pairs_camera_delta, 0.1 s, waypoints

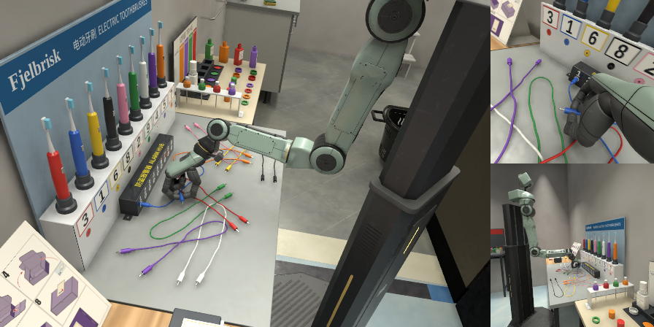R -210 117 1169, -6 94 35, -98 0 -17, 0, tips 22 42 128, 25 68 131, 8 54 76, -13 50 68. Base. Camera 844, 11 -79 -60

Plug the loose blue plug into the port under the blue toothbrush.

position x=-5 y=-29 z=-35 rotation rx=-0.7 ry=+7.3 rz=+3.6 thumb thumb_x=+0 thumb_y=+5 thumb_z=-2 index index_x=+1 index_y=-6 index_z=-3 middle middle_x=+0 middle_y=+0 middle_z=+0 ring ring_x=+0 ring_y=+2 ring_z=+0 | base forward=+1 left=+0 turn_left=+0.0
